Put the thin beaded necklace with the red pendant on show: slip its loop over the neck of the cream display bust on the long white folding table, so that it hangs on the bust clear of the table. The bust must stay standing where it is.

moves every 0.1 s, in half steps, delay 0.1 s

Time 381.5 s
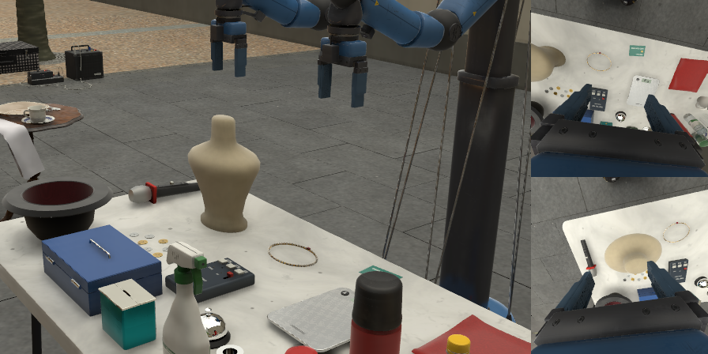C519 R476599730500600500560500420094e537565775 L541598643500600500560500420094e602564689

hold
R498500504500500503500 L500500500500528500500
R494498511498500507500 L500500500500572500500
R487498519495500510500 L500498500500600500500
R483500523493500514500 L501498502500606500500
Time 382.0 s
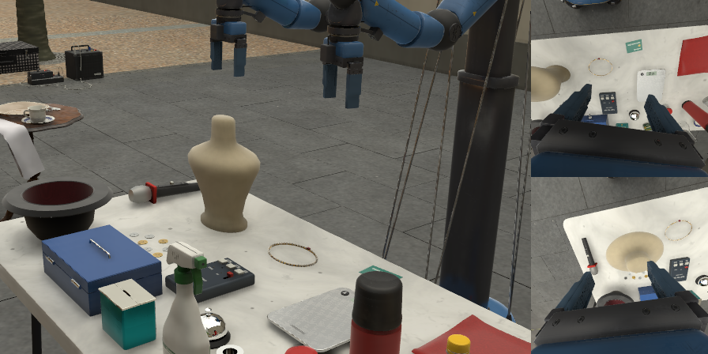C519 R475599731497600499560501420094e538566776 L541598643500600500528500404094e602564689

R483500523495500515500 L501498502500606500500
R484498524495500515500 L501498502500606500500
R483498523495500515500 L500498500500608500500
R483500523495500515500 L500500500498608501500
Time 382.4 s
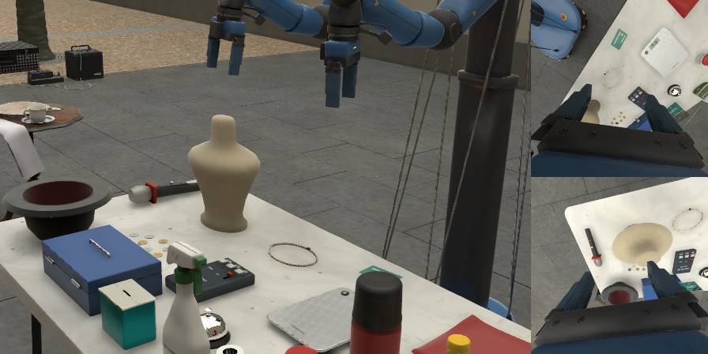C519 R471599736485599494560504420094e540572781 L541597643500600500449500414094e602564689

R484500524495500515500 L500500500498606501500
R484498524495500515500 L500500500500606500500
R483498523493500514500 L501498502500606500500
R483498523493500514500 L501498502500606500460
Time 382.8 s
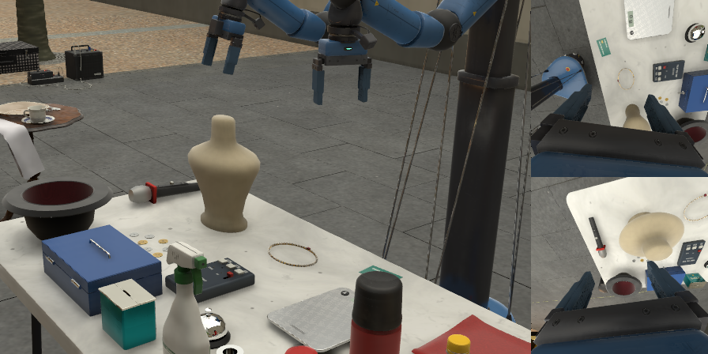C519 R468599741474596490559508420094e543577785 L541598643500600500402500478094e602564689

R483498523495500515500 L500514503494584502460
R484498524496500514500 L497538505485546508460
R484498524496500514500 L496556511478524511500
R483496523495500515500 L495560512475518514460
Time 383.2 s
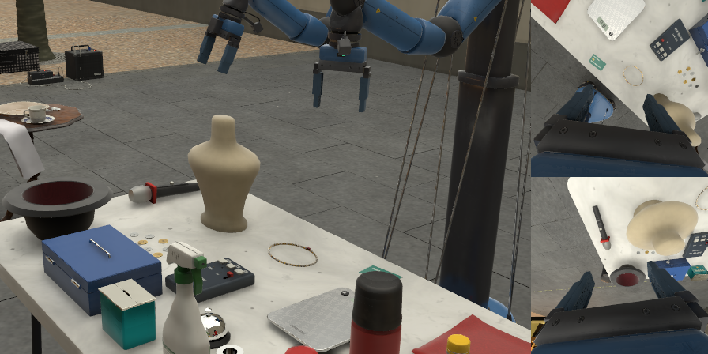C519 R464599746464592486558511419094e546581790 L541603644496600493405498530081e604568691

R484498524495500515500 L493562514475520517460
R486498523495500515500 L495562515475520517465
R486498523493500514500 L496562514475520517500
R483496523493500514500 L495562512475520517500
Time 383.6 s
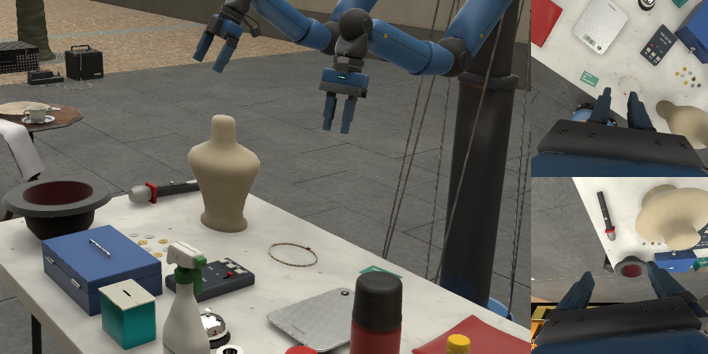C519 R460598752454587482557514419094e549585794 L539617647482595476411494545025e613582702

R483498523495500515500 L495562512473518515500
R483496523495500515500 L492562515476520515500
R484498524495500515500 L492562515476520515500
R484496524493500517500 L493562514475520517500
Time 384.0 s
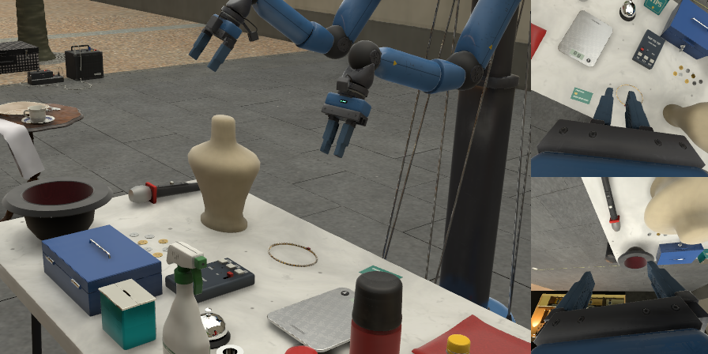C519 R456598757445580478555516418094e552589799 L537631650466586463420494559025e624592711

R486498523495500515500 L495560515475520517500
R484496522495500515500 L493560517475520517500
R486498520495500512500 L495554515478518514500
R489496518495502510500 L496544511481514511500
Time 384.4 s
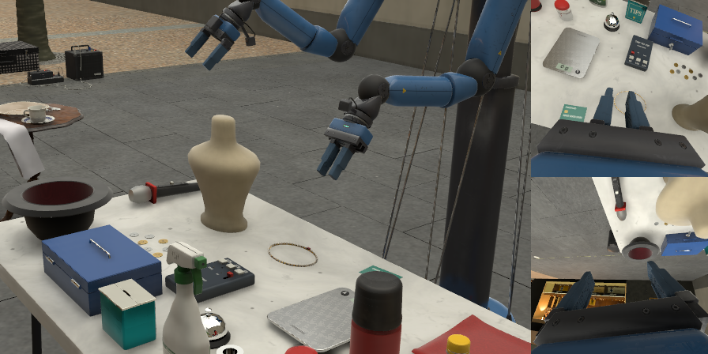C519 R453597762436573475554519418094e555592803 L536644653450574454430498572025e634598719

R494498511498502507500 L497528508488510508500
R497500505498500504500 L498512504495504504500
hold
hold
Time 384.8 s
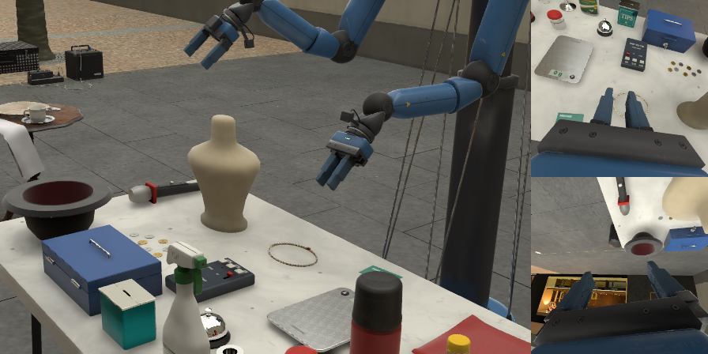C519 R451597764433569474552519417094e557593805 L535649655444567451434500575025e638599721

hold
R500502500 L500504500
R500514500e499514498 L500514500e500516500
R502530499e499532498 L500528500e500534500
R502544499e500542500 L501542502e500542500
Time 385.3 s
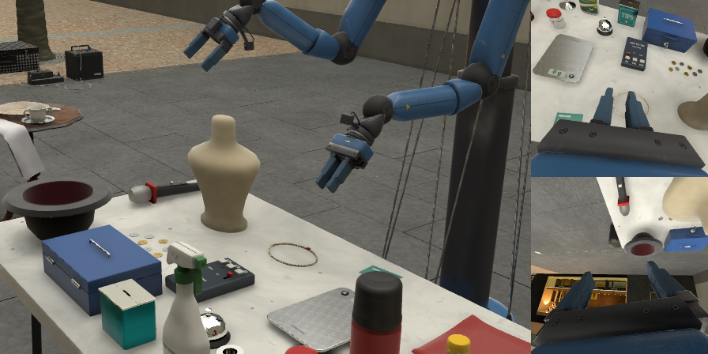C519 R451600764433569474552519417094e557594805 L535652655444567451434500575025e638600721

R500550500e504542502 L500552500e499540498
R500546500e503540500 L500548500e499540498
R500542500e500540500 L502540499e500540500
R501538502e500540500 L500536500e500540500
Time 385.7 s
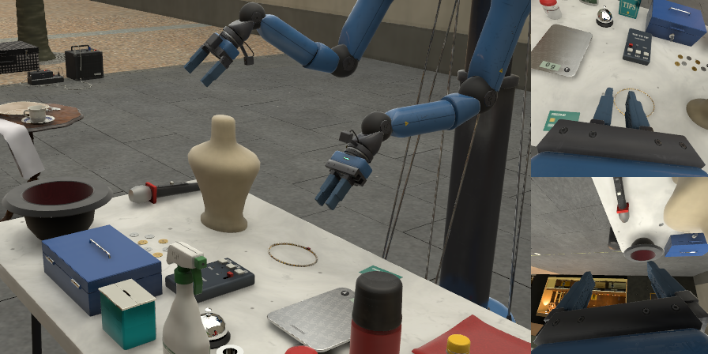C519 R451610764433569474552519417094e558604805 L535662655444567451434500575025e638609721

R501538502e500540500 L501538502e500540500
R500538500e500540500 L500538500e500540500
R500538500e499540498 L500540500e500540500
R500538500e499540498 L500538500e500540500
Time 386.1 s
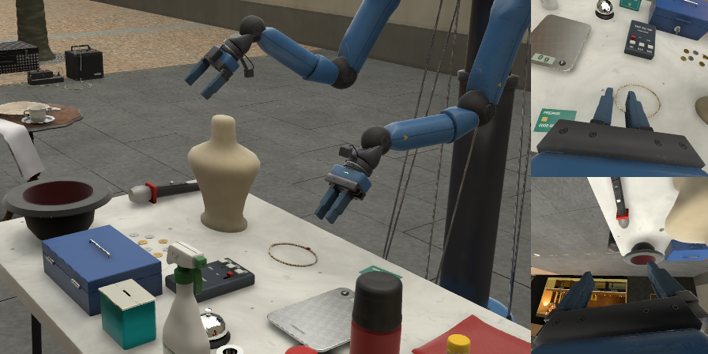C519 R451619764433569474552519417094e558612805 L535671655444567451434500575025e638618721

R500530500e496538498 L500530500e501540502
R500516500e495528497 L500516500e501532502
hold
hold
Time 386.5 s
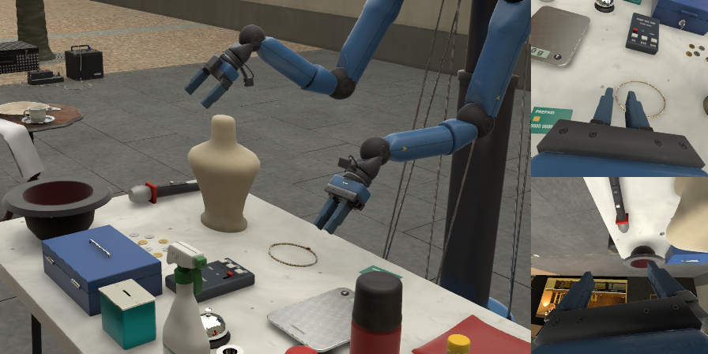C519 R451625764433569474552519417094e557620805 L535677655444567452434500575025e638627721

R501500502
hold
hold
L492514491
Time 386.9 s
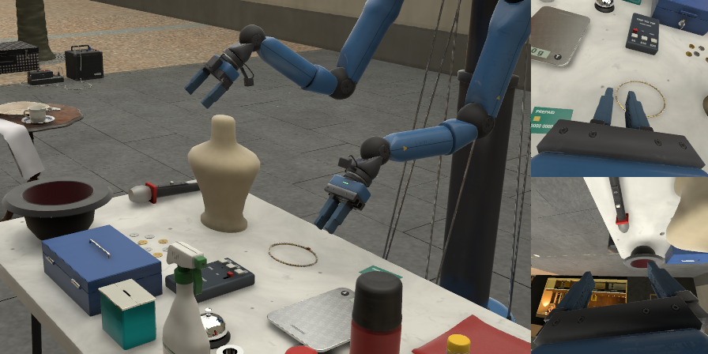C519 R451624764433569474552519417094e557620805 L535677655444567451434500575025e638627721

L481528482
L475542474
L473554473
L477554477
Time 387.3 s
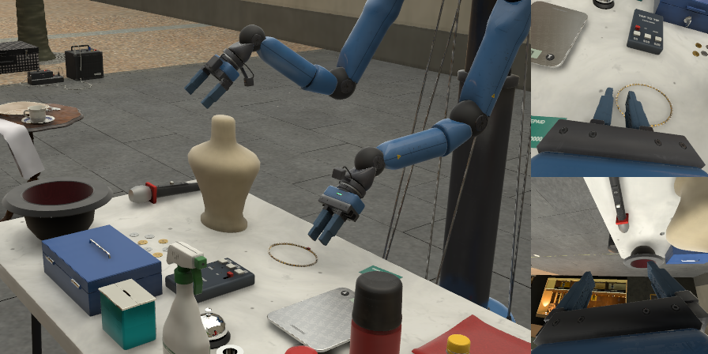C519 R451625764433569474552519417094e557621805 L531684650444567451434500575025e632625718

L487548485
L493538492
L497526497
L500516500
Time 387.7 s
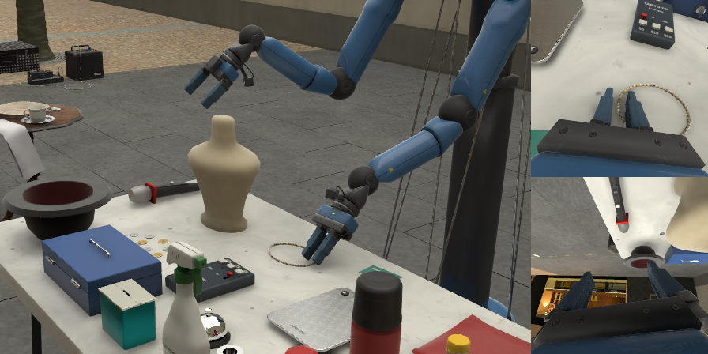C519 R451625764433569474552519417094e557621805 L528694647444567451434500575025e624620712

L501510502502500499500
L500508500
hold
R497502497
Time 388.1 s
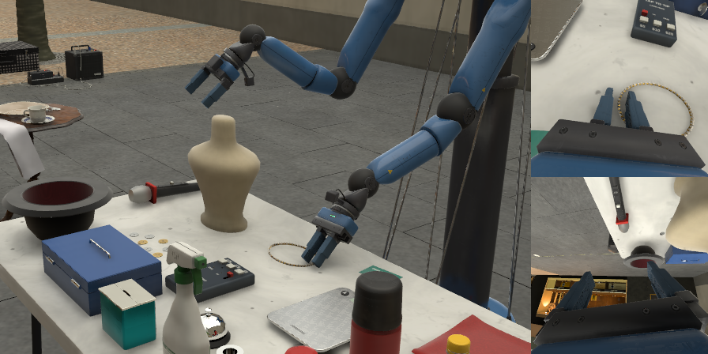C519 R452624764433569474552519417094e557620805 L528695647444567452434500575025e622619711

hold
L500508500500500500475
hold
hold
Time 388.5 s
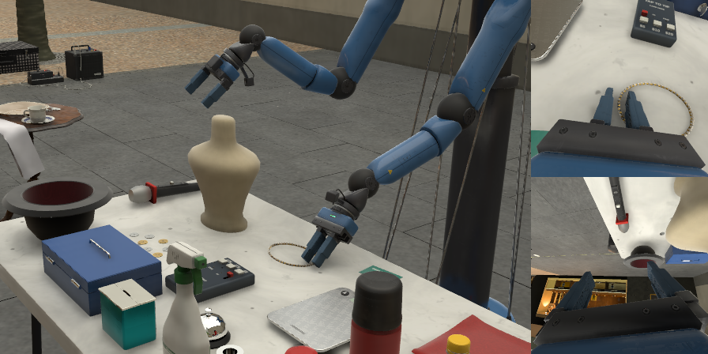C519 R451624764433569474552519417094e557620805 L528695647444567451434500575025e622619711

hold
hold
hold
R498502501 L500506503
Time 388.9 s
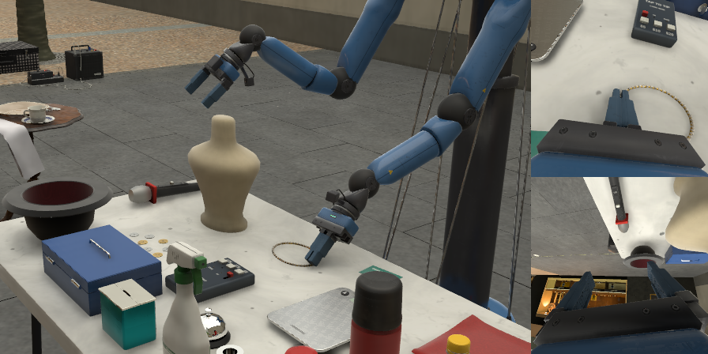C519 R451624764433569474552519417094e557620805 L528695647444567451434500575002e622619711

L500492503
L500476503
L497450500
L497430503
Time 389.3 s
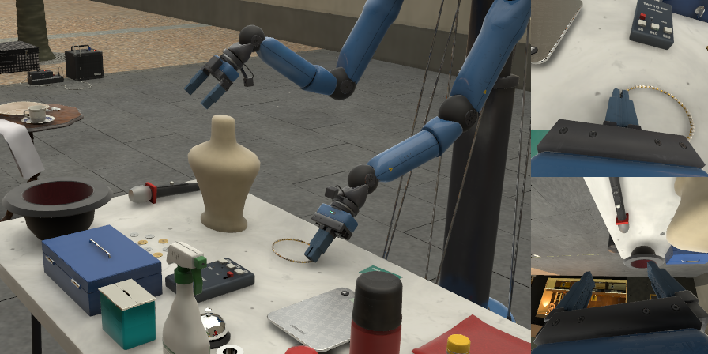C519 R451625764433569474552519417094e557621805 L528692648445568452434500575002e624620712

R501498502 L495414507
L492406509
L488404513
L483404514
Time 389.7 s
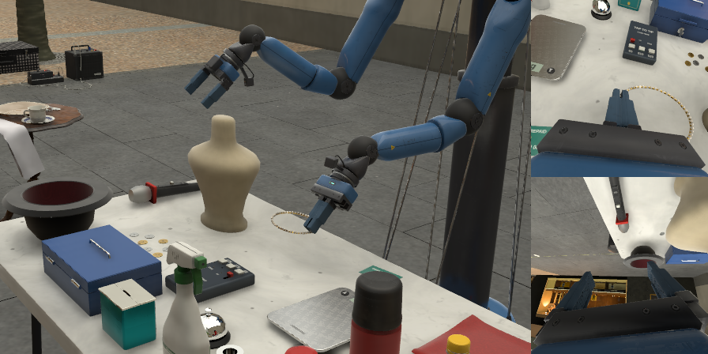C519 R451625764433569474552519417094e557621805 L527672649444568452434500576002e629623716

L482406519498500501500
L479406524
L476408527
L471412531
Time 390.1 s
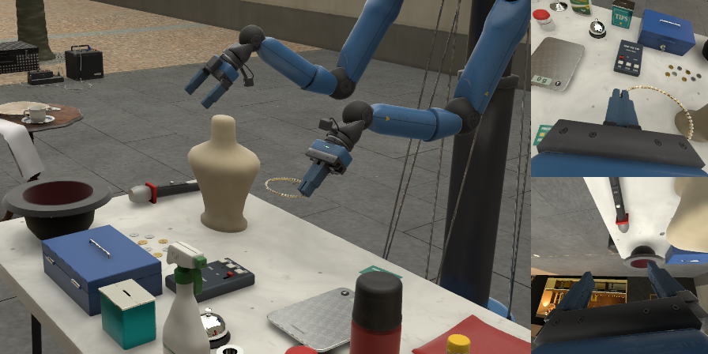C519 R451625764433569474552519417094e557621805 L522651654444567451435500576002e627623717

L468416536
L463418540498500501500
L460422546
L457428551
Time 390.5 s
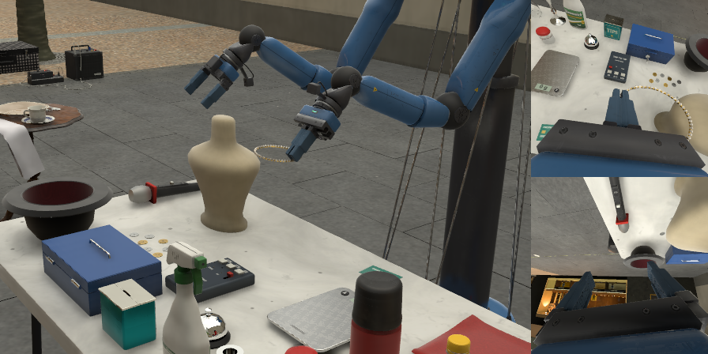C519 R451625764433569474552519417094e557621805 L515633662444566451434500576002e620619718

L452436555
L448444559
L445452564500500503500
L441462570
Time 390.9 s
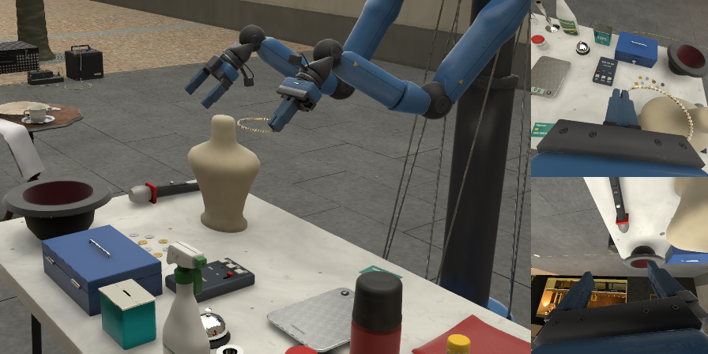C519 R451625764433569474552519417094e557621805 L504619675443566451434500575002e610613720

L440474571
L440484571
L445494564498500501500
L454500554
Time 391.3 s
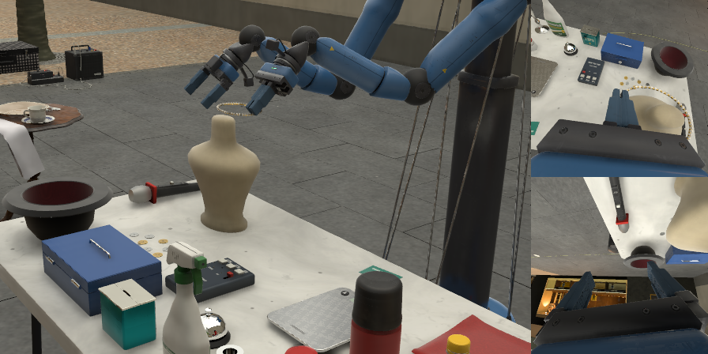C519 R451625764433569474552519417094e557621805 L490614690443565450434500575002e599606726

R502498499 L468504539
R502498499 L480504526
L491502514
hold
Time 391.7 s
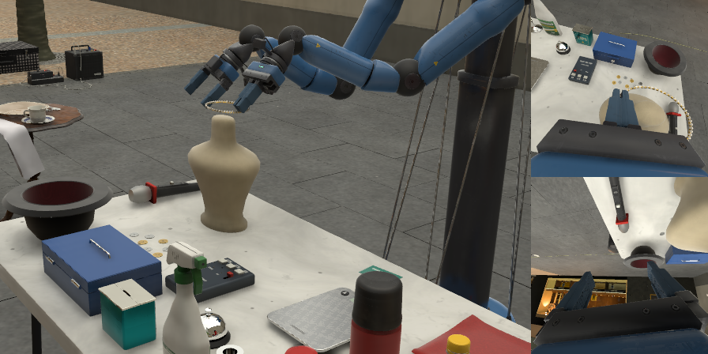C519 R451625764433569474552519417094e557621805 L484616698443565450434500575002e594601731

hold
hold
hold
L502516499500494500500
L502536499500488500500
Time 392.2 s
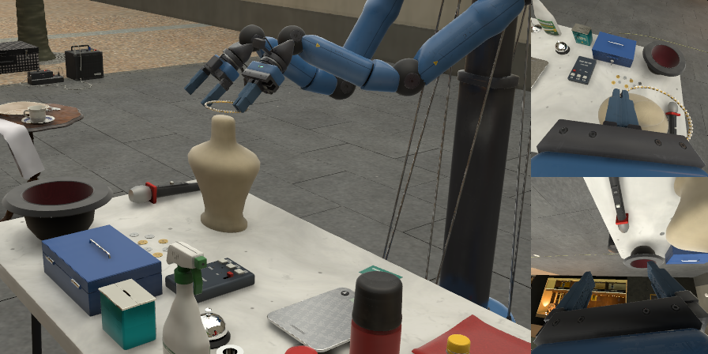C519 R451625764433569474552519417094e557621805 L484616698443565450434500575002e594601731

L500556500500484500500
L502568499500484500500
L503568500500490500500
L501560502
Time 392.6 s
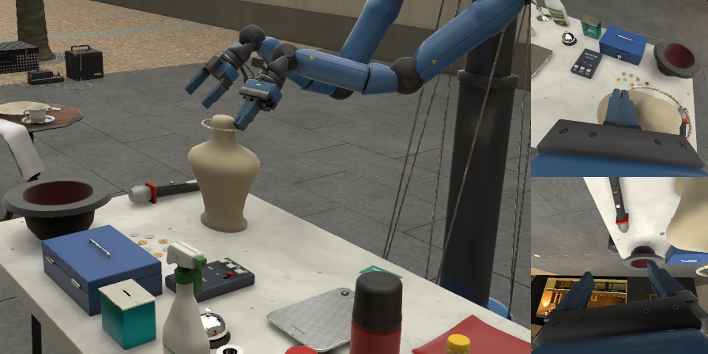C519 R451625764433569474552519417094e557621805 L484629698449565444426500567002e593600732

L501546502
L501534502
L501522502
L500512500
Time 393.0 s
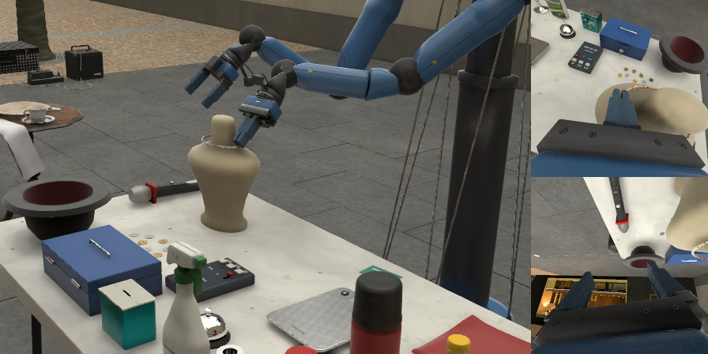C519 R451625764433569474552519417094e557621805 L484639698450565443425500567002e593600733

L500506500
hold
hold
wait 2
L500498500500500500512
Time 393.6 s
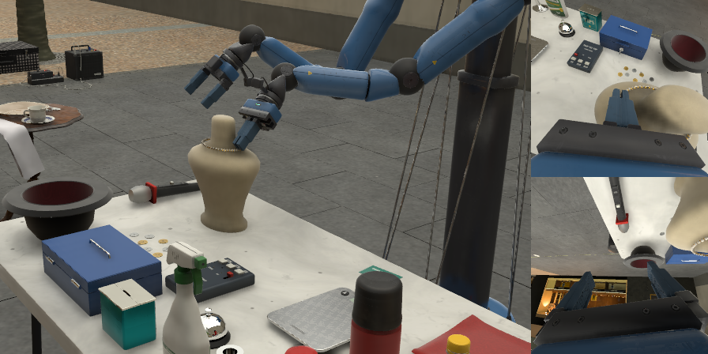C519 R451625764433569474552519417094e557621805 L484640698450565443426500567002e593600733

hold
hold
hold
hold
hold
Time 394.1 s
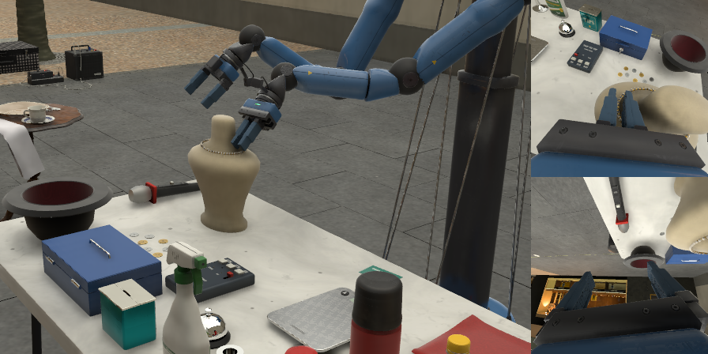C519 R451625764433569474552519417094e557621805 L484640698450565443426500567014e593600733

L501498502
L504488505
L509476508
L516462515
L524452524500500500540
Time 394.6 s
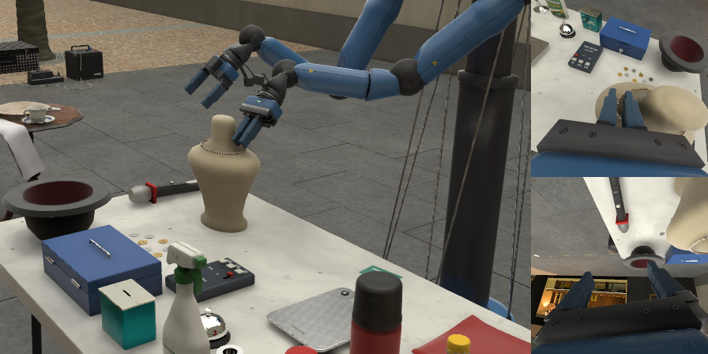C519 R451625764433569474552519417094e557621805 L485637699449565443426500567014e594601733

L532446533502500499540
L537442542502500499540
L541444547502498499540
L542448545503498497540
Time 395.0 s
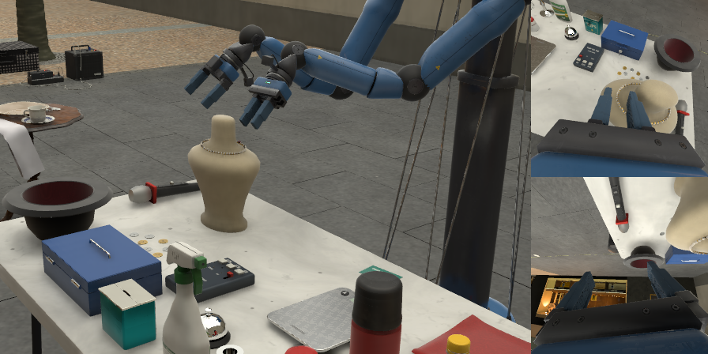C519 R451625764433569474552519417094e557621805 L491626706449566444426500567036e599606736

L540454542503500497540
L534460539500500497533
L526472530
L520480523502500499500
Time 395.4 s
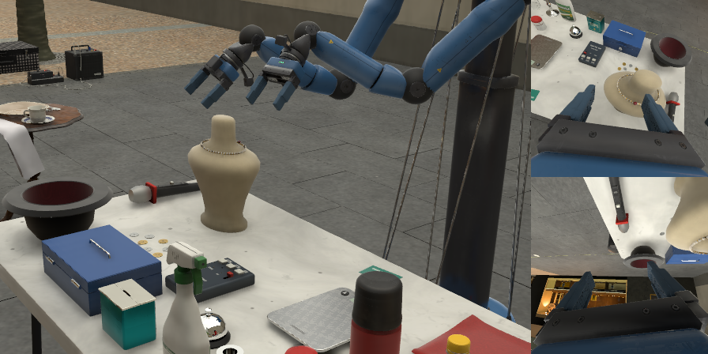C519 R451625764433569474552519417094e557621805 L500615715450567445426500567090e601608740

L512490511
hold
hold
L500498500
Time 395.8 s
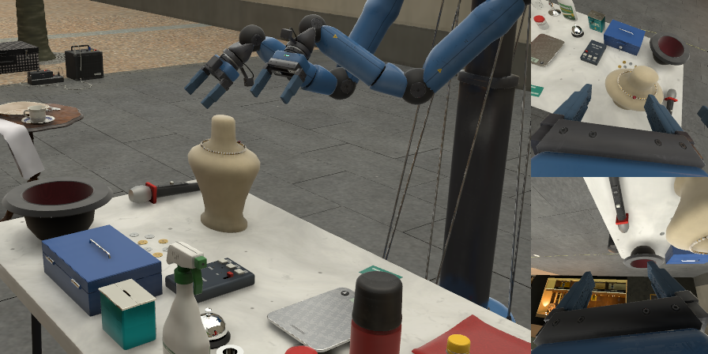C519 R451625764433569474552519417094e557621805 L502613718451568446426500567094e602609741

hold
hold
hold
hold
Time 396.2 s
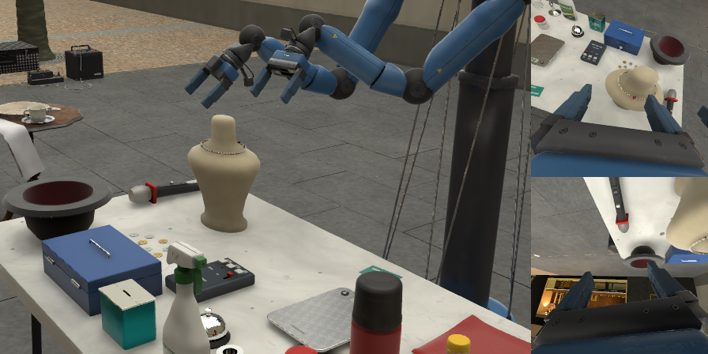C519 R451625764433569474552519417094e557621805 L502613718451568446426500567094e602609741

hold
hold
hold
hold
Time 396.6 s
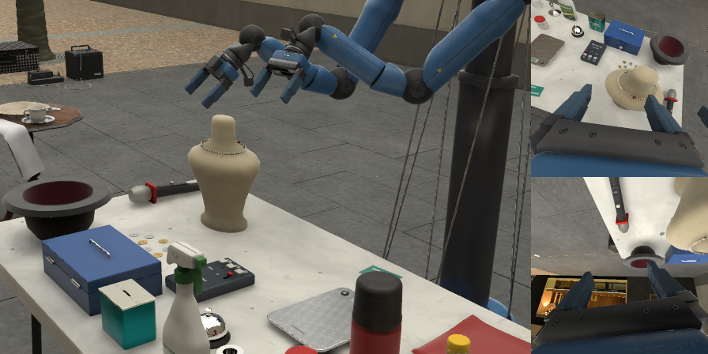C519 R451625764433569474552519417094e557621805 L502612718451568446426500567094e602609741

done
